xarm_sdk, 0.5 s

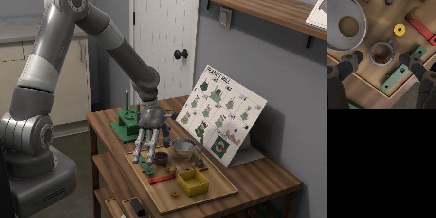R 562 -37 67, 6 -25 -97, -97 -25 0, 72, tips 0 -49 176, 30 124 157, 0 46 178, -30 124 157. Camera -350 -863 855, 67 60 -45, 68 -73 4
arm.set_servo_cartesian([561.8, -37.2, 67.5, 179.9, -14.7, -75.8])
arm.set_gripper_position(403)
arm.move_thumb(0.0, -49.4, 175.9)
arm.move_index(30.3, 124.1, 157.1)
arm.move_middle(0.0, 46.1, 177.8)
arm.move_ring(-30.3, 124.2, 157.1)

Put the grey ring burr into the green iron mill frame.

arm.set_servo_cartesian([561.4, -37.2, 57.7, 179.9, -14.9, -75.7])
arm.set_gripper_position(402)
arm.move_thumb(0.0, -49.0, 175.9)
arm.move_index(30.3, 125.0, 157.5)
arm.move_middle(0.0, 46.1, 177.9)
arm.move_ring(-30.3, 125.0, 157.5)
